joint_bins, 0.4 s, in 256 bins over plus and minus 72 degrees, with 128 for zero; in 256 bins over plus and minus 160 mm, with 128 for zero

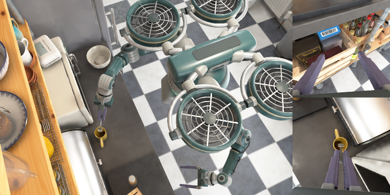R joints 85 11 -64 62 -110 83 -11, 500 -19 1099, 34 29 -90, 82 -56 13, 9. L joints -36 27 41 87 98 -68 99, 218 369 865, 66 -44 -61, -47 -88 13, 80. Torso joints 631. Camera 469 435 2260, -17 -37 -91, -92 40 1

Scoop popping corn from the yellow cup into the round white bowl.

121 127 126 126 127 121 123 0 128 128 128 128 128 128 128 255 128
